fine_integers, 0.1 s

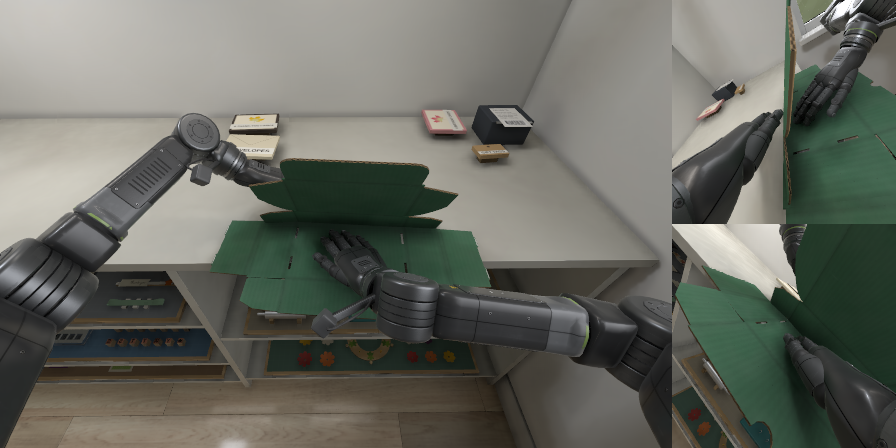R 479 -19 784, 24 9 -97, 90 36 26, 30, tips 55 104 75, 27 143 97, 4 155 101, -18 144 98, -39 121 88. L 605 109 841, -14 -17 -98, -20 97 -14, 27, tips 53 -105 74, 27 -143 97, 4 -150 106, -17 -145 97, -39 -120 89. Base. Head 0 36. Camera 157 0 1274, 71 0 -71, 0 -100 0
47950,-1898,78361,16744,24603,3175,3024,5505,10365,7489,2702,14312,9700,421,15465,10068,-1772,14434,9802,-3917,12071,8812,60501,10869,84144,2894,-29638,2357,2653,5277,-10530,7399,2680,-14340,9689,413,-15026,10606,-1741,-14453,9708,-3924,-12036,8851,0,0,0,-12,6299

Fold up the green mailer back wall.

47508,-1983,77150,16919,25052,2404,1507,5556,10437,7406,2779,13860,10220,521,14465,11068,-1572,13934,10402,-3977,12307,8491,58482,10966,82937,2805,-29647,2399,2857,5786,-10387,7405,2704,-14330,9679,389,-15346,10202,-1735,-14454,9705,-4033,-12294,8486,-6,8,4,7,6291
